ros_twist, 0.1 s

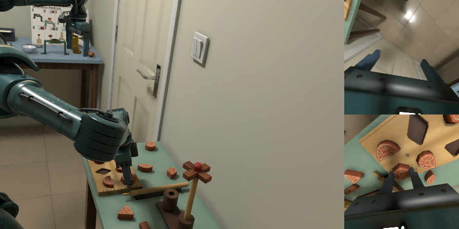R 352 -377 836, 18 -16 -97, 64 77 -1, 41. L 512 165 1093, 0 0 -100, 0 100 0, 110. Base. Camera -249 -979 1465, 72 56 -42, 66 -74 15

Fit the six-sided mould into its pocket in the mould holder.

right_twist: {linear: {x: 0.005, y: -0.001, z: -0.008}, angular: {x: 0.00, y: 0.00, z: 0.00}}
right_gripper: {position: 0.036}
left_twist: {linear: {x: 0.000, y: 0.000, z: 0.000}, angular: {x: 0.00, y: 0.00, z: 0.00}}
left_gripper: {position: 0.110}
cmd_vel: {linear: {x: 0.000, y: 0.000}, angular: {z: 0.00}}
